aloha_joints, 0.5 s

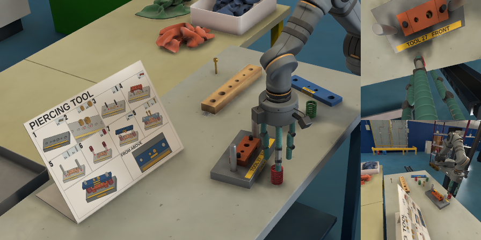R joints 0 -77 31 102 -15 56 32, 301 362 82, 0 -1 -100, 50 -86 1, 54. Torso joints 764. Base. Camera -316 1513 1081, 53 -65 -55, -80 -59 -8
[0.004, -1.348, 0.542, 1.773, -0.259, 0.972, 0.558, 0.42, 0.764, 0.000, 0.000, 0.000]

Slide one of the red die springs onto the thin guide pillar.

[0.023, -1.364, 0.565, 1.790, -0.234, 0.910, 0.560, 0.42, 0.764, 0.000, 0.000, 0.000]
